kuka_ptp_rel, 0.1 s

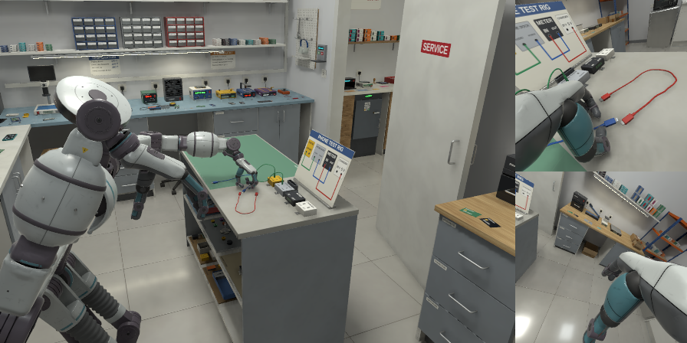R joints 7 82 77 117 97 -112 21, 387 -557 1402, 0 0 -100, 100 0 0, 119, tips 21 -14 152, 30 130 154, 6 130 155. L joints 62 75 -44 74 115 -62 -38, 670 616 908, -14 -26 -96, -89 45 1, 11, tips 25 -36 134, 26 -80 135, 8 -54 93. Torso joints 474. Base. Camera 488 -1377 1825, 11 92 -38, 99 -12 0

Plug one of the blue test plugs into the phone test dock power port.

L: PTP_REL {A1 -0.10, A2 -0.05, A3 0.00, A4 -0.06, A5 0.01, A6 0.08, A7 -0.09}
L: GRIP(10.5)
